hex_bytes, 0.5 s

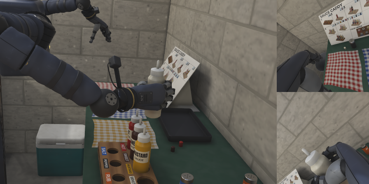R 82 276 882, 21 7 97, 98 -7 -20, 40, tips 14 15 124, 21 71 125, 4 71 125, -13 71 122, -28 69 109. L -182 302 1679, 0 100 0, -77 0 -64, 96, tips 15 12 123, 21 -106 124, 4 -106 125, -13 -107 122, -28 -104 102. Base. Camera 605, 3 33 94, 100 -9 0

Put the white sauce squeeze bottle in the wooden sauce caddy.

5D58514A079980081EBC8800800800800800800800800800800800800800800800800800800800800800000800800800800800800800800800800800800800800800800800800
